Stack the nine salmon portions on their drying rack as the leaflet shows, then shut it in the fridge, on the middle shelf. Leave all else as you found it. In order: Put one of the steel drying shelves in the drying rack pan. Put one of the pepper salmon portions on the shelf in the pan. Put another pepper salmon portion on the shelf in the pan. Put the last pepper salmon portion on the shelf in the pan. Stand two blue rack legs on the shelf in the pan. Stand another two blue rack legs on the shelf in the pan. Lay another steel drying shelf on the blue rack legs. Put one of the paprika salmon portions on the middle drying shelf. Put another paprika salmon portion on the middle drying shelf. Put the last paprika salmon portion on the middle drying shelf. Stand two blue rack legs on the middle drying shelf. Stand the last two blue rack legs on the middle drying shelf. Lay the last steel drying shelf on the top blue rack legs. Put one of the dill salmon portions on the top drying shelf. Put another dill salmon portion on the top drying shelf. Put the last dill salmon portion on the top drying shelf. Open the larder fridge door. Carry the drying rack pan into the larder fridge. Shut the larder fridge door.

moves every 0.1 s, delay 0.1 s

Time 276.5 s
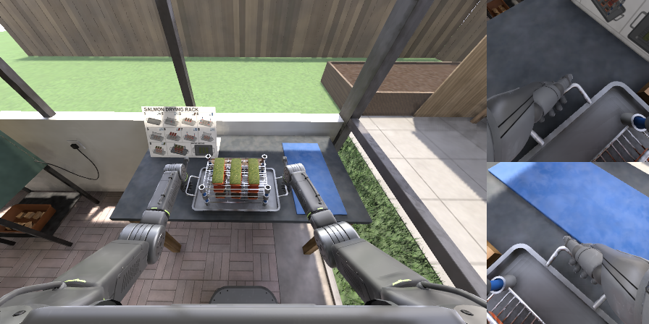C549 R546677366439576524580558517000t553581567i519567586m504564589r489560585l474557574e563614276 L440677367561576522579442481000t553419567i519432587m504436589r489439585l473444574e436613276 E500549

R502473496499500499500m500496498r500497498e507494506 L499472495t495498499m500504498
R502475497t496501499i500496498e507494507 L499474496i500505498
R501480498e503494508 L499480498m500501499
Rt499500500e500496507 L499489498499500501500i501504498l501502499
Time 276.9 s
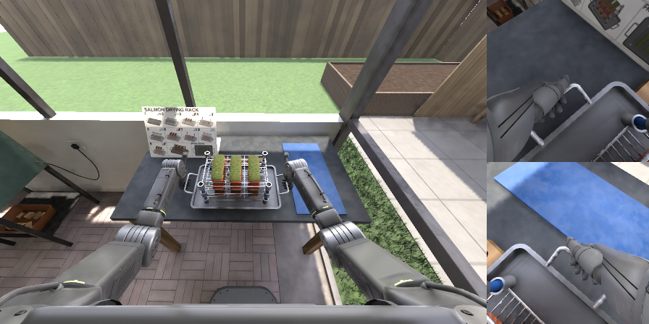C549 R546671366439576523579559516000t548583566i519566586m504560587r489557583l473556574e566614276 L440670367561576522579442482000t548417566i519433586m504441587r489443583l473444574e433613276 E500549

Rt501500500 Lt501500500
Rt502499501 Lt502501501i501503498
Rt503499501 Lt503501501
Lt503501501
Rt502499500
